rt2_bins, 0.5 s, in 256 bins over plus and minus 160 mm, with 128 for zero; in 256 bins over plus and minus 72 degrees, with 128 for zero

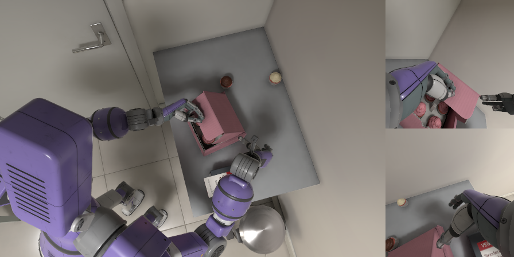R 534 -257 198, 38 52 -76, 36 -84 -40, 90, tips 15 -6 125, 24 99 125, 6 99 126, -10 41 66. L 483 -50 218, 24 -90 -36, -97 -24 -5, 0, tips 16 -42 124, 23 -52 125, 6 -49 125, -10 -41 61. Base. Camera 230 -224 1250, 20 16 -97, 63 -78 0

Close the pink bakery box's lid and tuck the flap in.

0 178 201 104 145 144 164 15 128 128 128 128 128 128 128 128 128 128 128 128 128 128 128 128 128 128 255 128 128 128 128 128 128 128 128 128 128 128 128 128 128 128
